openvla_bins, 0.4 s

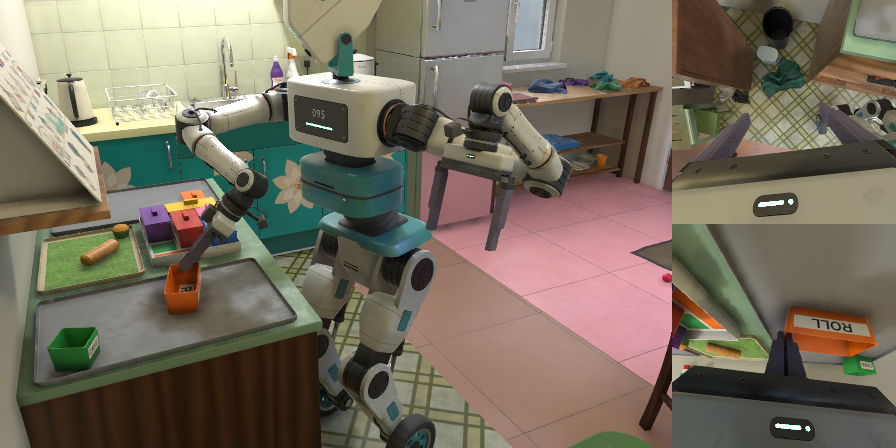R -364 98 1380, -65 74 18, 17 37 -91, 3. L 243 19 1115, -17 96 21, -68 -27 68, 128. Base. Camera 675, -2 -92 -39

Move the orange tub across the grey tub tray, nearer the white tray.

128 128 128 128 128 128 28 128 128 128 128 128 128 255 128 128 128
